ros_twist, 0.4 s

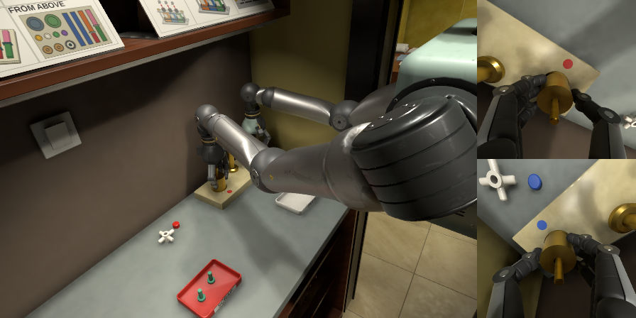R 717 -218 68, 0 -2 -100, 48 88 -1, 47, tips 0 -31 145, 23 24 146, 0 34 147, -23 24 146. L 694 17 69, -2 0 -100, -52 85 1, 47, tips 0 31 145, 23 -24 145, 0 -34 147, -23 -25 145. Base. Camera 13 564 664, 62 -60 -51, -73 -68 -9

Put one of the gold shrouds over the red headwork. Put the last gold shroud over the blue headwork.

right_twist: {linear: {x: 0.000, y: 0.000, z: 0.001}, angular: {x: 0.00, y: 0.00, z: 0.09}}
right_gripper: {position: 0.053}
right_thumb: {thumb_x: 0.000, thumb_y: -0.010, thumb_z: 0.001}
right_index: {index_x: 0.000, index_y: 0.011, index_z: 0.000}
right_middle: {middle_x: 0.000, middle_y: 0.010, middle_z: 0.000}
right_ring: {ring_x: 0.000, ring_y: 0.011, ring_z: 0.000}
left_twist: {linear: {x: 0.000, y: 0.000, z: 0.001}, angular: {x: 0.00, y: 0.00, z: -0.09}}
left_gripper: {position: 0.053}
left_thumb: {thumb_x: 0.000, thumb_y: 0.010, thumb_z: 0.001}
left_index: {index_x: 0.000, index_y: -0.011, index_z: 0.000}
left_middle: {middle_x: 0.000, middle_y: -0.009, middle_z: 0.000}
left_ring: {ring_x: 0.000, ring_y: -0.011, ring_z: 0.000}
cmd_vel: {linear: {x: 0.000, y: 0.000}, angular: {z: 0.000}}
